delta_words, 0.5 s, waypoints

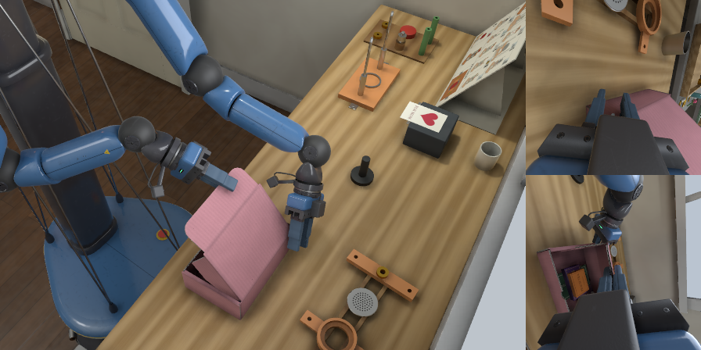R -67 920 696, 85 48 -23, 42 -87 -26, 6. L 90 1086 650, -15 76 -63, -55 -59 -59, 30. Base. Camera 1146, 0 79 62, 100 -1 0

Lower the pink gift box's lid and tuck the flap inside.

R left 11 down 22 away 6 tipnear 11 tipright 18 close 2 L right 0 B500500500
